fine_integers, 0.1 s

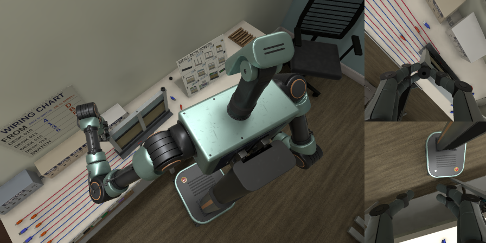R 130 -256 84, -5 4 -100, 2 100 4, 45, tips 0 -31 145, 12 30 146, -12 30 146. L 415 432 293, -3 1 -100, 90 -44 -3, 16, tips 0 17 144, 12 -16 146, -12 -16 146. Base. Camera -123 280 1271, 38 -21 -90, -48 -88 0
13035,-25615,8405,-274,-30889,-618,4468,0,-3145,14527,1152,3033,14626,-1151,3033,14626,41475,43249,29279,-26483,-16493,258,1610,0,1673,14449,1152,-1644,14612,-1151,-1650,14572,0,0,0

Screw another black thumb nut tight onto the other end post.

13009,-25624,8405,-274,-30891,-619,4489,0,-3172,14533,1152,3065,14633,-1151,3065,14633,41375,43207,29373,-29122,-11128,204,113,0,968,14249,1151,-1000,14363,-1151,-1050,14472,3,-2,0
